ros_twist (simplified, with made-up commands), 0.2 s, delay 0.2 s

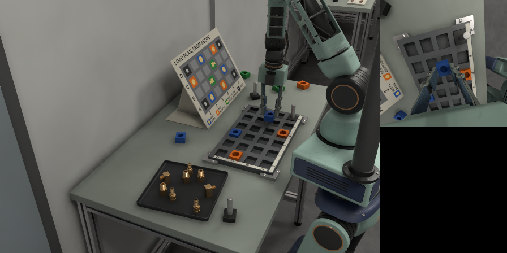R 383 -180 79, 0 0 -100, -96 -29 0, 35. Base. Camera -341 1027 871, 59 -62 -53, -74 -67 -4

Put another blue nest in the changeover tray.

twist: {linear: {x: -0.005, y: -0.006, z: -0.017}, angular: {x: 0.00, y: -0.01, z: -0.02}}
gripper: {position: 0.024}
cmd_vel: {linear: {x: 0.000, y: 0.000}, angular: {z: 0.00}}
